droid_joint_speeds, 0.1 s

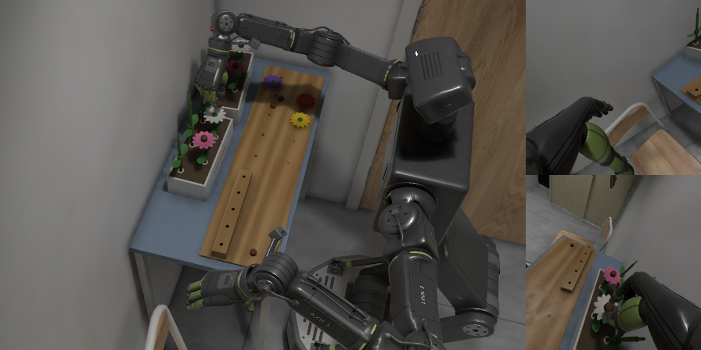R joints 76 29 -52 55 95 -92 -52, 581 -179 981, -12 1 -99, 21 98 -1, 5, tips 15 33 125, 16 62 126, 6 44 68, -10 42 60, -21 40 54. L joints 54 104 -38 116 94 -66 19, 382 448 1071, 0 0 -100, -100 0 0, 96, tips 15 12 123, 21 -106 124, 4 -106 125, -13 -107 122, -28 -104 102. Torso joints 396. Base. Camera 221 992 2254, 11 -60 -80, -97 -25 5

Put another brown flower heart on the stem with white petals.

[0.08, -0.18, -0.02, -0.33, -0.09, 0.06, -0.07, 1.00, 0.000, 0.000, 0.000, 0.000, 0.000, 0.000, 0.000, 0.000, 0.000, 0.000, 0.000, 0.000, 0.000, 0.000, 0.000, 0.00, 0.00, 0.00, 0.00, 0.00, 0.00, 0.00, 0.00, 0.000, 0.000, 0.000, 0.000, 0.000, 0.000, 0.000, 0.000, 0.000, 0.000, 0.000, 0.000, 0.000, 0.000, 0.000, 0.000, 0.000, 0.000, 0.00]
